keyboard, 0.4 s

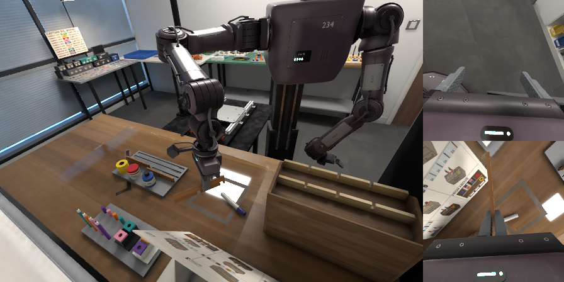R -65 460 397, -12 99 -5, -36 1 93, 5. L 621 852 833, 68 72 14, 54 -36 -77, 110. Base. Camera 1576, -6 60 80, 100 10 0

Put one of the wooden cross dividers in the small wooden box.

R> d89 r24 s22 q10 x5
